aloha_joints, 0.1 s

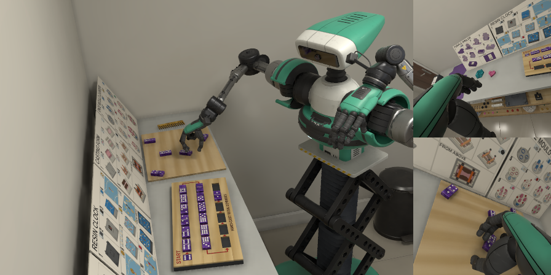R joints 81 101 -91 133 43 -73 89, 378 -434 67, 2 -1 -100, 69 -72 2, 36, tips 15 22 124, 24 72 125, 7 72 126, -10 40 66, -21 39 59. L joints 115 83 -54 119 97 -107 37, 340 332 419, 3 -1 -100, -100 -1 -3, 96, tips 15 12 123, 21 -106 124, 4 -106 125, -13 -107 122, -28 -104 102. Torso joints 288. Base. Camera 1195 1042 992, -46 -76 -46, -84 54 -7
[2.006, 1.457, -0.938, 2.082, 1.696, -1.863, 0.644, 1.00, 0.015, 0.012, 0.123, 0.021, -0.106, 0.124, 0.004, -0.106, 0.125, -0.013, -0.107, 0.122, -0.028, -0.104, 0.102, 1.413, 1.770, -1.592, 2.317, 0.747, -1.265, 1.556, 0.37, 0.015, 0.022, 0.124, 0.024, 0.072, 0.125, 0.007, 0.072, 0.126, -0.010, 0.040, 0.066, -0.021, 0.039, 0.059, 0.288, 0.000, 0.000, 0.000]

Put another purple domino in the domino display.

[2.007, 1.456, -0.938, 2.082, 1.696, -1.864, 0.643, 1.00, 0.015, 0.012, 0.123, 0.021, -0.106, 0.124, 0.004, -0.106, 0.125, -0.013, -0.107, 0.122, -0.028, -0.104, 0.102, 1.449, 1.982, -1.652, 2.342, 0.764, -1.151, 1.449, 0.38, 0.015, 0.021, 0.124, 0.024, 0.072, 0.125, 0.007, 0.073, 0.125, -0.010, 0.040, 0.066, -0.021, 0.039, 0.059, 0.288, 0.000, 0.000, 0.000]
